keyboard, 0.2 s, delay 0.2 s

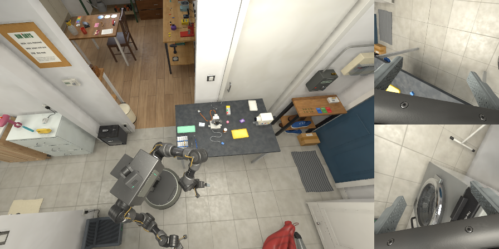R -120 1651 -324, 15 94 -29, 62 -32 -71, 110. L 82 1420 127, 48 88 0, -88 48 -2, 110. Base. Camera 1779, -3 89 45, 100 3 0

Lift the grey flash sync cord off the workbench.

R> d1 w1 B 52 3 6.1
